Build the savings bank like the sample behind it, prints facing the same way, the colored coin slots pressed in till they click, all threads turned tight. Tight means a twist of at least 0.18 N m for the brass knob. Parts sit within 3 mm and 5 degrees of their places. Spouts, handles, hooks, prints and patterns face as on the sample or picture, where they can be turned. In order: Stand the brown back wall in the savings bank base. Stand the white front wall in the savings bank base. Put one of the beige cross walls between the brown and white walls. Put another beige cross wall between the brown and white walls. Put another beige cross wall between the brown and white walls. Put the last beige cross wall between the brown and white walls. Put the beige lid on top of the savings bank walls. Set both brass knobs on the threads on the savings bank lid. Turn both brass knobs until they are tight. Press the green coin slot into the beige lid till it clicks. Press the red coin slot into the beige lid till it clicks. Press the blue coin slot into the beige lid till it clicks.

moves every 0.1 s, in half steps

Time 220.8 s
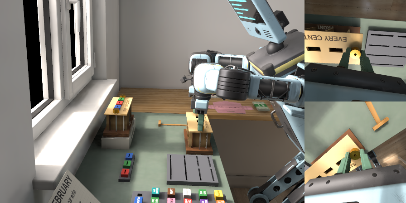C516 R554635659501600500546500589027e575585734 L549635603500600500480500402026e561569528

R498498500502604500500 L499498504500602500500
R500498500500604500500 L502496502500602500500e500504502
R500498500500604502500 L502496502500604500500
R500498500500598500500e500492500 L502496502498598500500
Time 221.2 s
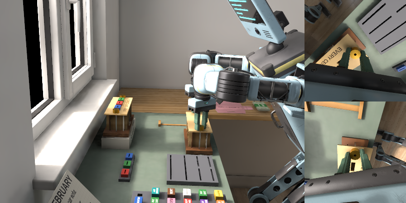C516 R554635659500600500595500531027e575586734 L549635603500600501417500444026e561570528

R500498500500562500500 L502498502500560500500
R500498498502522500510 L502498502500522500510
hold
R500500500500500500500 L500498500
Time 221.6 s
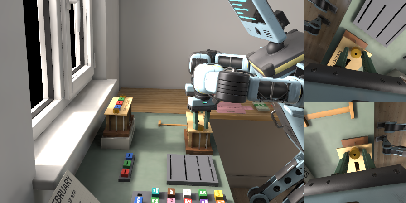C516 R554635659500600501600500504037e575584733 L549634603500600501405500468036e561571528

hold
hold
hold
R502500500500456500500 L500500498500458500500
R500500500500414500500 L500500498500414500500e502490498
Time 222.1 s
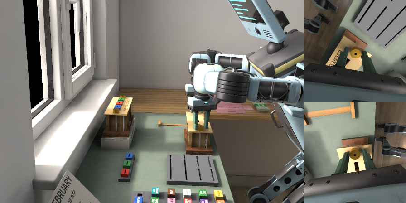C516 R554635659500600501599500516037e575585734 L549634603500600500410500457036e561571528

R500500500500398500500 L500500500500398500500
R500500500500396500500e500496500 L500500500500398500500
R500498500500396500500 L500500502502398500500
R500500500500396500500 L500502500502396500500
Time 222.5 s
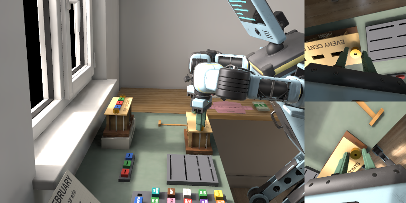C516 R554635659500600501559500580037e575584734 L549634603499600500465500406036e561569528

R500500500500396500500 L500502500500396498500e502488500
R500500500500394500500e502498502 L500500500500396500500
R500500500500396498500 L500498500500398500500
R500500500500396500500 L500498500502398500500
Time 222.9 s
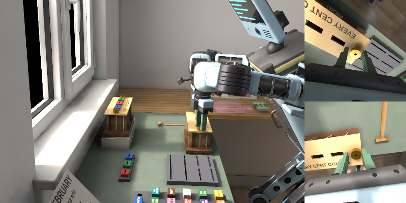C516 R554635659500600500486500599037e575584734 L549634603499600500540500408036e562565529

R502504500500396500500 L502504498500396498500
R500498500500396500500e501496504 L500500500500396500500
R500498500500396500500 L500500500500396500500
R500500500500396500500 L500500500500396500500
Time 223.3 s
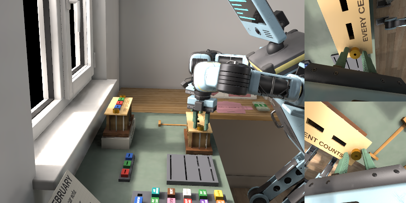C516 R554635659500600500420500560037e575585734 L549634603500600500593500463036e562565529

R500502500500396498500 L500500500500398500500e501488504
R500500500500396498500 L500500500500398500500
R500500500500394500500e500496500 L500498500502396500500
R500500500500396500500 L500500500500396500500
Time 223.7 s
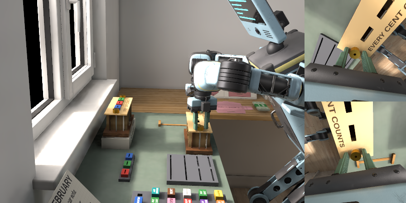C516 R554635659500600501401500486037e575585734 L549634603500600501592500538036e562563529

R500500500500396500500 L500500500500396500500e504482503
R500500500500396500500 L500500500500398500500
R500498500500396500500e500496500 L500500500500398500500
R500500500500396498500 L500500500500396500500
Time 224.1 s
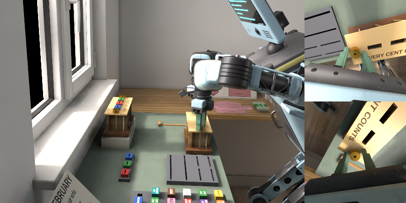C516 R554635659500600501439500421037e575585734 L549634603500600501540499592036e563560530

R500500500500396498500 L500500500500396500500
R500500500500396500500 L500500500500396500500e503484507
R500500500500396500500 L500500500500398500500
R500500500500396500500e500496500 L500500500500398500500
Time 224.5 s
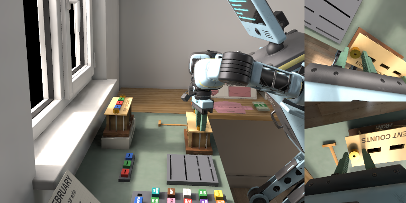C516 R554635659500600501512501401037e575585734 L549634603500600501464499593036e563557531

R500500500500394498500 L500500500500396500500
R500500500500394498500 L500500500500396500500e505478509
R500500500500396500500 L502500500500398500500
R500500500500404500500 L500500500500404500500
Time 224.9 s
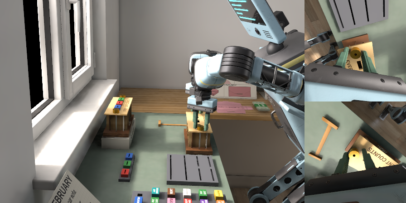C516 R554635659500600501579500438037e575585734 L549634603500600501409499542036e564553533

R500500500500440500500 L500500498500438500500
R500500500500478500500
L500500500
R500500500500500500484 L500500500500500500484
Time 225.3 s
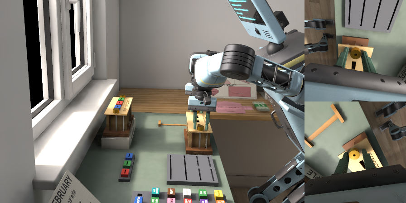C516 R554635659500600501593500462037e575585734 L549634603500600501401500516036e564552533

hold
L500500500
hold
hold
R500500500500500500493 L502500500500500500493
R500500500500500500504 L502500500500500500504
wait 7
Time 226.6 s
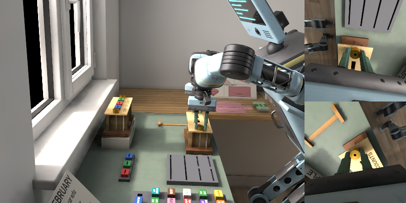C516 R554635659500600501592500462027e575585734 L549634603500600501401500515026e564552533

R500500500500544500500e500492500 L502500500500544500500
R500500500500588500500 L502500500500586500500
R502500500500602500500 L502500500500602500500
R502500498500602500500 L500500500500604500500e497514495
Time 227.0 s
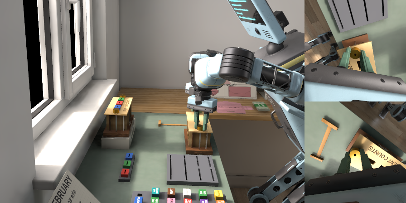C516 R554635659500600500562500422027e575585734 L549634603500600501421499561026e564555532

R502500498500604500500 L500500500500606500500
R500500498500604500500 L500500500500604500500
R501500496500604502500e500496500 L502500500500604500500
R501500496500606502500 L502500502500604500500
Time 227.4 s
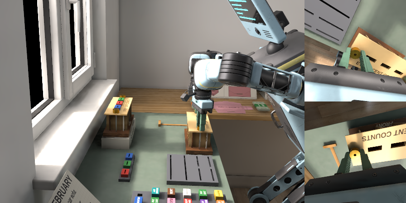C516 R554635660501600500499500400027e576585734 L549634603500600501477499597026e563558530

R501500496500604500500 L502500502500604500500e498508500
R501500494500604500500 L500500502500604500500
R501500494500604500500 L502500502500602500500
R501500494500604502500e498496498 L502498502500602500500
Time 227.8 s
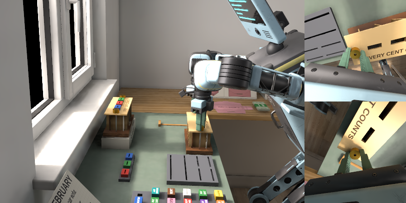C516 R554635660501600501422501437027e575585734 L549634603500600500560500580026e562561530

R499500494500604502500 L502498502500604500500
R499500492498604500500 L500498502500604500500e498508500
R499500494498604502500 L500498502500604500500
R499500494498604502500 L499498504500604500500
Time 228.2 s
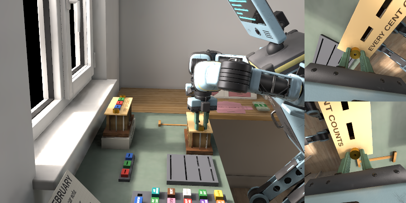C516 R554635660501600501400501500027e575585734 L549634603500600500597500525026e562564529

R499500494498604502500e498496498 L499498504500604500500e496506499
R497500493500604502500 L499498504502604500500
R497500493500604502500 L499498504502604500500
R497498495500604502500 L499498504500604500500e498508498
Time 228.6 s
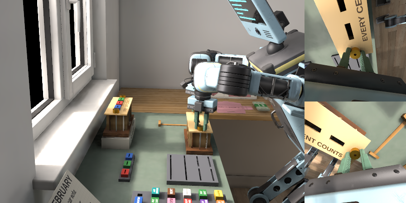C516 R554635660501600501429500570027e575585734 L549635603500600500587500451026e562566528

R497498495500604502500 L499498504500604500500
R499498496500604502500 L499498504500604500500
R499498496500604502500 L499498504500602500500e497506504
R498498498500604502500 L499498504500604500500
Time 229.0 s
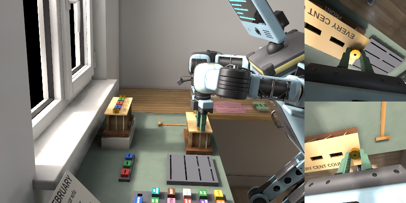C516 R554635659501600500509500600027e575585734 L549635603500600500519500402026e561568528

R498498498502604502500 L499498504500604500500
R500498498502604502500e496502497 L502498502500604500500e500504502
R500498498502604502500 L502498502500604500500
R500498498500604500500e500494502 L502498502500604500500
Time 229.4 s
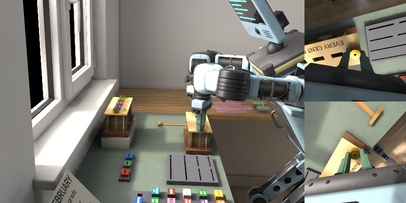C516 R554635659500600501576499565027e575586734 L549635603500600501444500417026e561570528

R500498500500604500500 L502498502498602500500
R500498500500598500500 L500496502500596500500
R502498500500562500500 L500496502500560500500
R500498498500522500510 L500496502500522502510
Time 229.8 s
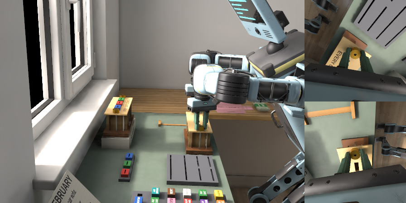C516 R554635659500600500600499505027e575585734 L549635603500600500406500467026e561571528

hold
L502498502500500500500
hold
hold
hold
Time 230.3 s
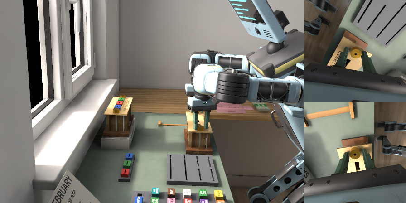C516 R554635659501600500600499504037e575585734 L549634603500600500405500469036e561571528

R502500500500454500500 L500500500500454500500e500492500
R502500502500408500500 L500500500500408500500
R500500502500390500500 L500500500500390500500e502486498
R500502500500388500500e500498502 L500502498500388500500
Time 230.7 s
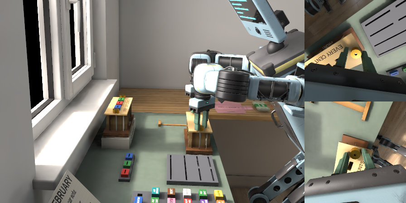C516 R554635659500600500589499546037e575585734 L549634603500600500427500431036e561569528

R500500498500390500500 L500498500502390500500
R500498500500390500500 L500498500502390500500
R500500500500390500500 L500502498500390500500e500496500
R500500500500388500500 L500502500500388500500
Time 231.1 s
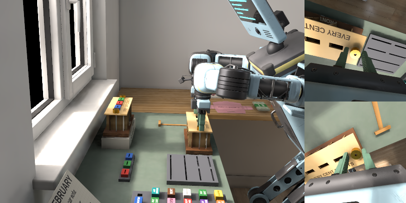C516 R554635659500600501527499596037e575585734 L549634603500600501501501400036e561568528

R500502500500388500500 L500500502502388500500e501488504
R500502500500390498500 L500502500502390498500
R500498500500390500500e500498502 L500498500500390500500e502486502
R498498500498390500500 L500498500500390500500
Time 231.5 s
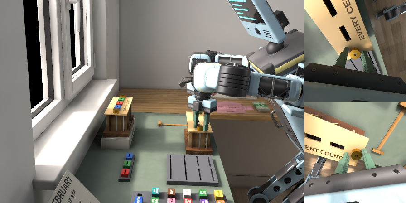C516 R554635659500600501438500579037e575585734 L549634603500600500581500442036e562566529

R500500502500388500500 L500500500500388500500
R500500500500388500500 L500500500500388500500e502488502
R500500500500390500500 L500500500502390500500
R500500500500390498500e500496500 L500500500502390500500e504486503
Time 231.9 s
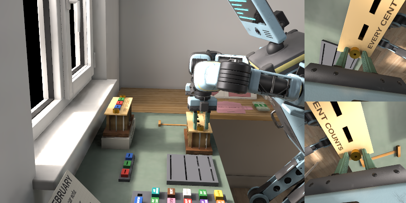C516 R554635659500600500402500518037e575585734 L549634603500600500599500510036e562564529

R500500500500388498500 L500500498500390500500
R500500500500388500500 L500500500500390500500
R500500500500390500500 L500500500500390500500e501488504
R500500500500390500500 L500500500500388500500
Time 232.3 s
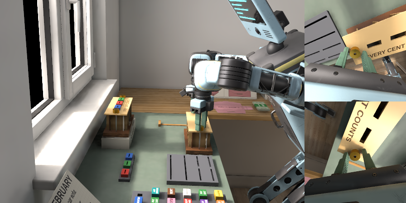C516 R554635659500600501427500432037e575585734 L549634603500600500551500586036e562561530

R500500500500390500500e500494500 L500500500500388500500e503482505
R500500500500390498500 L500500500500388500500
R500500500500390498500 L500500500500390500500
R500500500500388500500 L500500500500390500500e503484505
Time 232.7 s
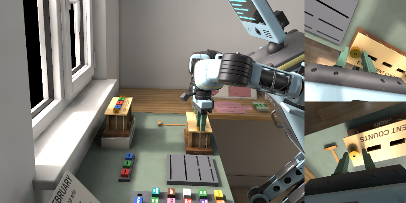C516 R554635659500600501501501400037e575585734 L549634603500600500471500596036e563558531

R500500500500388500500 L500500500500390500500
R500500500500390500500e500496500 L500500500500390500500e505480507
R500500500500390500500 L500500500500390500500
R500500500500396500500 L500500498500396500500
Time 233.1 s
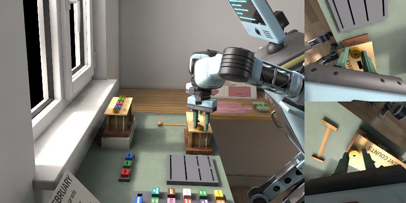C516 R554635659500600501575500433037e575585734 L549634603500600500410500543036e564554532

R500500500500436498500 L500500500500434500500
R500500500500476498500 L500500500500476500500
R500500500500496500500 L500500500
R500500500500500500475 L500500500500500500475
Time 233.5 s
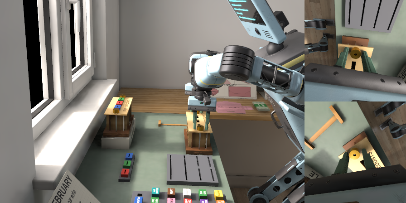C516 R554635659500600501591500458037e575585734 L549634603500600500401500515036e564553533

hold
hold
hold
hold
hold
